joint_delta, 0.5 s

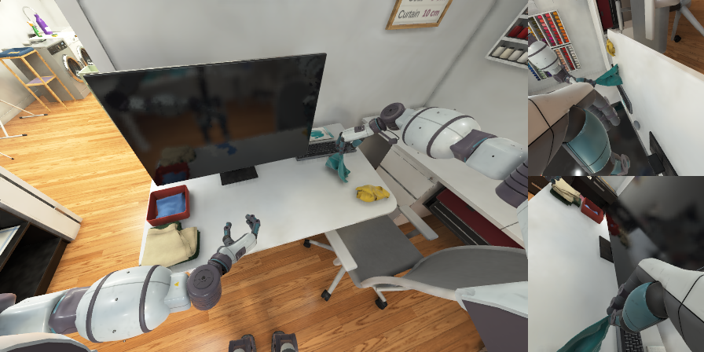R joints 75 58 -79 64 124 -59 -88, 757 -461 498, 20 3 -98, 25 96 8, 0, tips 21 52 153, 30 63 155, 10 60 154. L joints 34 52 -88 134 -46 -56 9, 430 61 445, 93 18 -33, -19 98 1, 55, tips 21 -20 153, 30 -96 155, 6 -96 154. Torso joints 569. Base. Head -5 48. Camera 104 -7 1073, 67 -6 -74, -9 -100 0

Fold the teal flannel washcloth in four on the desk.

R553516479599467448577500t505535483i498474487m497489494 L500500500499501501501499t500500500i500500500m500500500 B500500500
